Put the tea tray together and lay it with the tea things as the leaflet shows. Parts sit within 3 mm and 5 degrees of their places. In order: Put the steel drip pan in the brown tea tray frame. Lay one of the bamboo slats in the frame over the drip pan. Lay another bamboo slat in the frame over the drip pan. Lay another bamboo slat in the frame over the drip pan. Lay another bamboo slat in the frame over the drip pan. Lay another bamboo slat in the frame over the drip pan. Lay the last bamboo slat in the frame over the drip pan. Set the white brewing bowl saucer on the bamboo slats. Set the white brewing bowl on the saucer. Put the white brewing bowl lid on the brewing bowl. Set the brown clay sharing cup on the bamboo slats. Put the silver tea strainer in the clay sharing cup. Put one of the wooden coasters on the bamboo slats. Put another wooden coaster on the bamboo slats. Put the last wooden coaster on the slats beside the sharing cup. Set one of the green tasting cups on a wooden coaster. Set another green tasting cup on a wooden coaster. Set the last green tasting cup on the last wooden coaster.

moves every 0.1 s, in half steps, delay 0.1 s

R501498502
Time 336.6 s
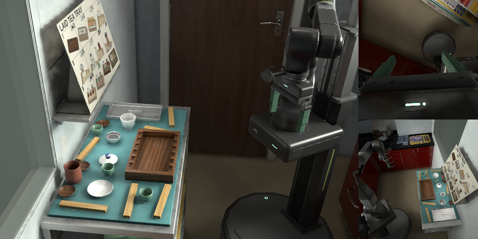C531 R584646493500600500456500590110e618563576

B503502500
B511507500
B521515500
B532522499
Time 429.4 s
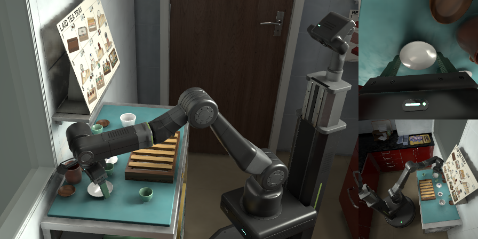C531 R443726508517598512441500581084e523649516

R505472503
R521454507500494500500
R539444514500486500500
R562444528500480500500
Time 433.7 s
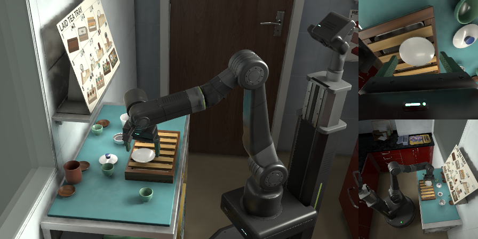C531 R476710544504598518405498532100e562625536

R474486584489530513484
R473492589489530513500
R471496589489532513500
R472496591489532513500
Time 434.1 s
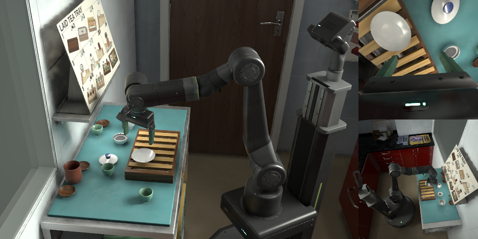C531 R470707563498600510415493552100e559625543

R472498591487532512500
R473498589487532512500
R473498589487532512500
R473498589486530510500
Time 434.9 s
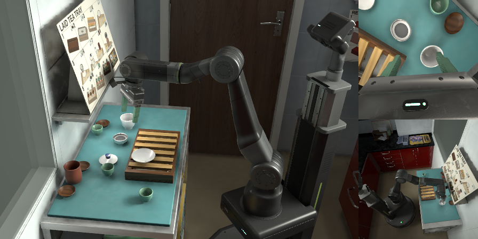C531 R458708601484598493449497586084e545632560

R493510527495512504500
R499506511499506502500
hold
hold
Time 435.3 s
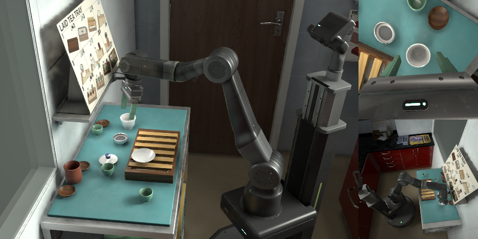C531 R456710607481598491456500590084e544634562

hold
hold
hold
R501498498
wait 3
R501512498
R501528498
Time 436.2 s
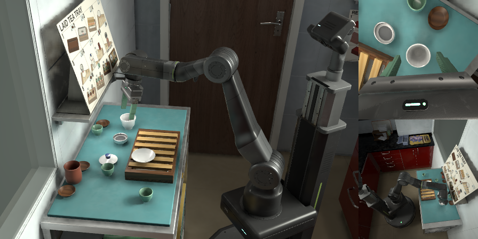C531 R456710606481598491456499590084e543634562

R502534499
R502530499498500501500
R504522499
R502512499
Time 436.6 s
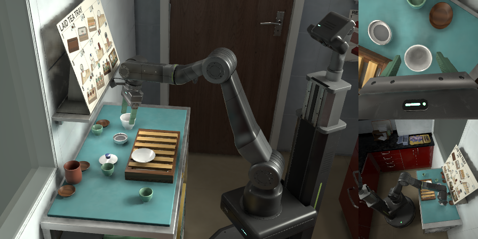C531 R456717606481598490456500590084e542635563

R502504499
hold
R503500497500500500460
R501498498500500500460
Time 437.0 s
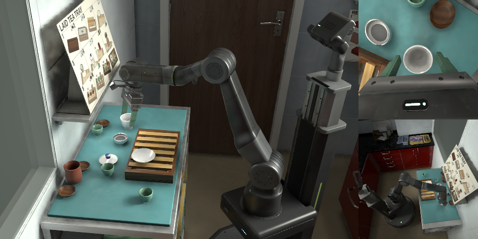C531 R456718606481598490456500590084e542635563

R502498499502500499460
hold
R502498499500500500460
R501498498500500500490
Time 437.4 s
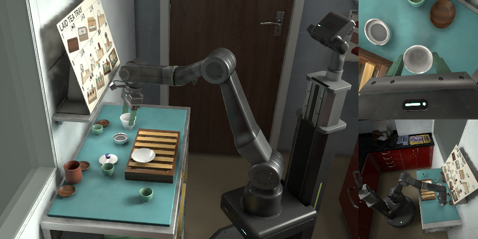C531 R456718606481598491456500590065e542635563

R502498499500500500490
R502498499500500500490
R502498499
hold
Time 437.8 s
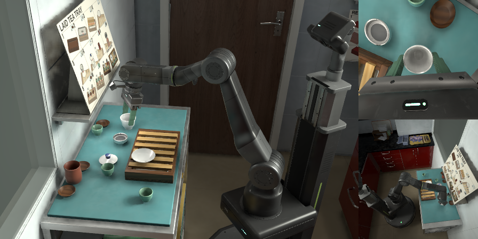C531 R456718606481598491456500590065e542635563

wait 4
R502486499
R503470495501502502500
R507452481501510502500
R514442463500520500500
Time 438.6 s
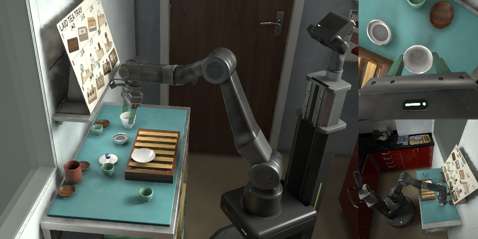C531 R456714606481598491458500591065e544633561

R522446438500530500500
R527460420500534500500
R530472408500534500500
R532480406499534498500
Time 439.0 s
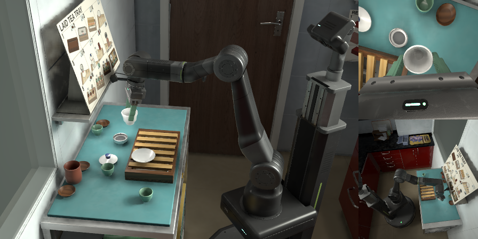C531 R460705591479598496479499598065e556627552

R532484406498534499500
R530486406498534501500
R532486406500534500500
R532486406500534500500
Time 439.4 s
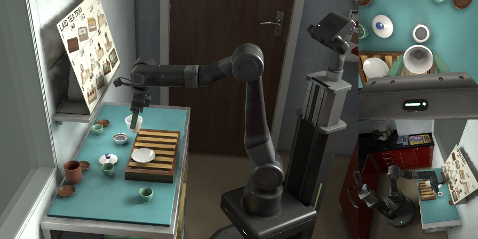C531 R467702571479598501505500600065e567623544

R532488406498534501500
R532492406498534501500
R529494411500532500500
R525498420499528498500
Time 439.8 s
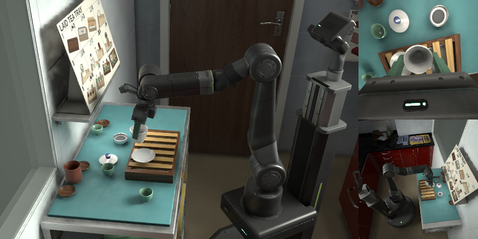C531 R473700551480598507530500595065e576621540

R518504445498522499500
R512508468498514501500
R506506486
hold
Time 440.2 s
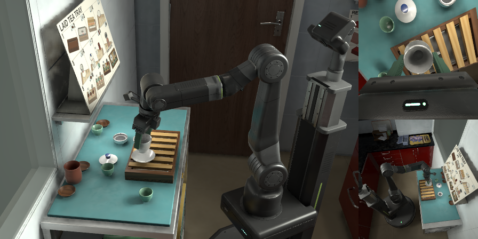C531 R477701540481598509543500590065e577621539

hold
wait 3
R501500502
hold
hold
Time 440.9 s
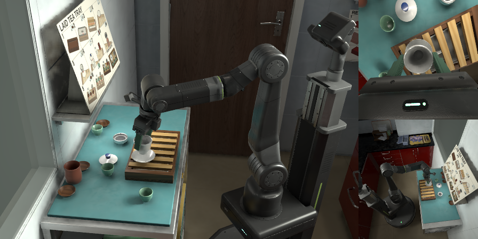C531 R477701540481598509543500590065e577621539

hold
R502506499
R502514499501500502500
R502518499
R502516499
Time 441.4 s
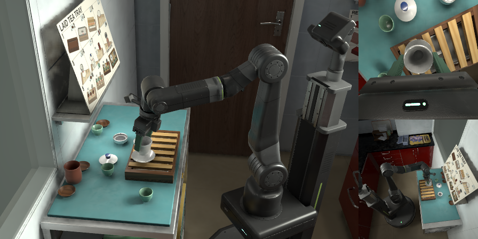C531 R477703540480598509543500590065e577621539

R502512499
R502510499
R500506500
R500504500
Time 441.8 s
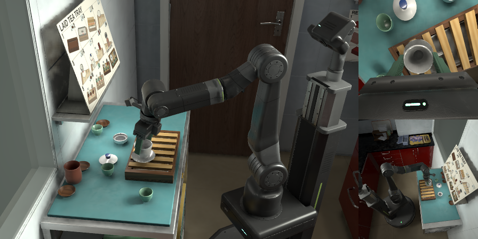C531 R477706540480598509543500590065e576621539

hold
hold
R502500499500500500515
hold
hold
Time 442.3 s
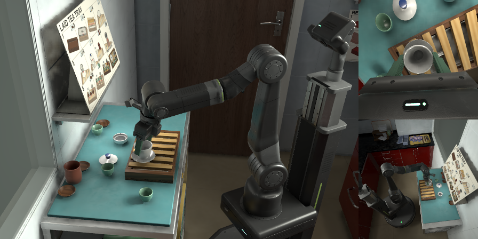C531 R477706540480598509543500590065e576621539

hold
hold
hold
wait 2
R501486502
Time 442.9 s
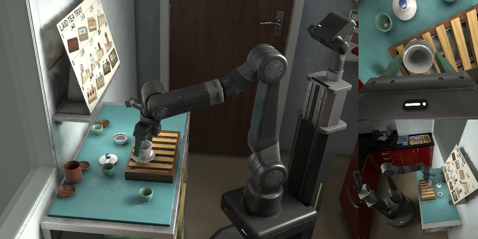C531 R477706540480598509543500590080e576621539

R499470502
R489458513500492500500
R472458527500484500500
R440478529500484500500
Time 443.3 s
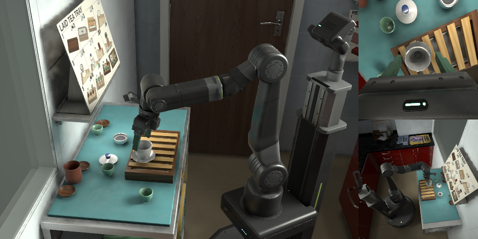C531 R474699543480598508537501593080e576621539

R409504523500484500500
R397530517502486499500
R401544511500490500460
R414554505500492500460
